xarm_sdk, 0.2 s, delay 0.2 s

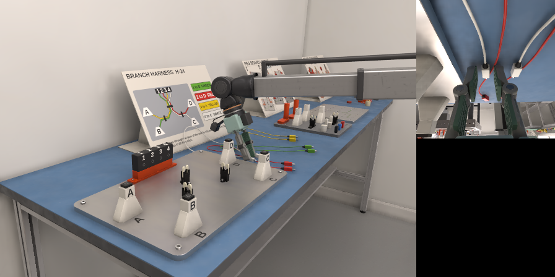R 862 200 21, -44 -1 -90, 1 -100 0, 23. Base. Camera 391 1113 383, 54 -79 -29, -82 -57 2
arm.set_servo_cartesian([861.8, 199.5, 21.1, 179.9, 26.0, 0.7])
arm.set_gripper_position(205)
base.move(0.0, 0.0, 0.0)

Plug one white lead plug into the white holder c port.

arm.set_gripper_position(1)
